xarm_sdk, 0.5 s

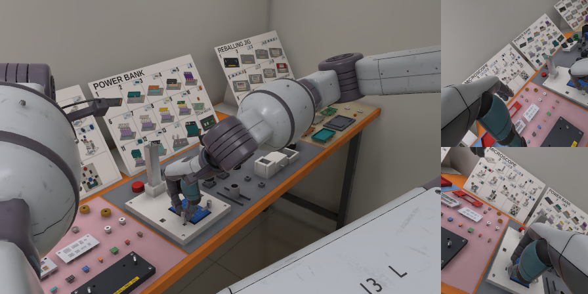R 677 171 63, 7 0 -100, 99 -7 7, 1, tips 21 42 153, 24 71 155, 9 54 84. L 726 419 224, 0 0 -100, -94 34 0, 119, tips 22 14 152, 30 -130 154, 6 -130 154. Base. Camera 129 645 608, 59 -66 -47, -75 -66 -2
right.set_servo_cartesian([676.8, 171.3, 62.5, 175.8, -0.6, 85.9])
right.set_gripper_position(5)
right.move_thumb(21.4, 41.9, 153.2)
right.move_index(24.4, 71.4, 155.5)
right.move_middle(8.7, 54.5, 83.7)
left.set_servo_cartesian([725.7, 419.4, 224.2, 179.8, 0.0, -109.7])
left.set_gripper_position(850)
left.move_thumb(21.6, 13.5, 151.9)
left.move_index(29.9, -129.7, 153.6)
left.move_middle(5.8, -130.2, 154.5)
base.move(0.0, 0.0, 0.0)

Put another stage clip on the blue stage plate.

right.set_servo_cartesian([676.2, 171.5, 56.7, 175.1, 0.0, 82.4])
right.set_gripper_position(0)
right.move_thumb(22.2, 47.6, 152.1)
right.move_index(25.1, 66.8, 154.2)
right.move_middle(8.7, 54.4, 86.3)
left.set_servo_cartesian([725.5, 419.3, 224.2, 179.8, 0.0, -109.7])
base.move(0.0, -0.1, 0.0)
